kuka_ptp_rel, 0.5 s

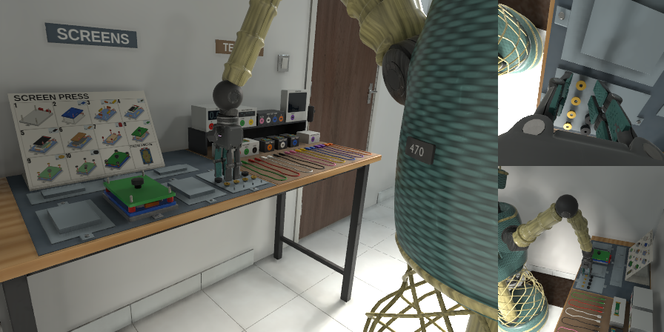R joints 158 40 -26 130 -66 -24 -13, 452 -520 45, 0 0 -100, 58 -82 0, 40. Torso joints 621. Base. Camera 487 412 349, -10 -95 -29, -99 10 3

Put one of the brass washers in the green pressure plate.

PTP_REL {A1 -2.46, A2 -0.30, A3 0.26, A4 -0.25, A5 -1.15, A6 2.14, A7 1.22}
GRIP(21.4)
